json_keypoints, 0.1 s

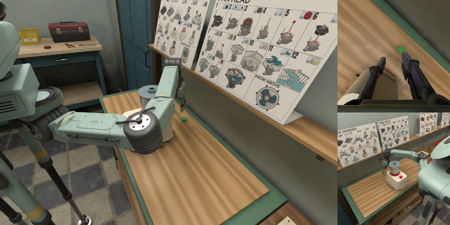R 774 38 121, 23 11 -97, 64 -77 6, 41. Base. Camera 365 -591 615, 40 71 -58, 88 -47 3
{"arm": {"points": [747.1, 24.4, 237.2, 755.0, 61.3, 119.3, 793.9, 14.6, 123.0]}, "base": [0.0, 0.0, 0.000]}

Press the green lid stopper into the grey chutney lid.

{"arm": {"points": [767.3, 11.7, 206.8, 781.3, 54.1, 91.4, 815.0, 3.5, 92.9]}, "base": [0.0, -0.1, 0.000]}
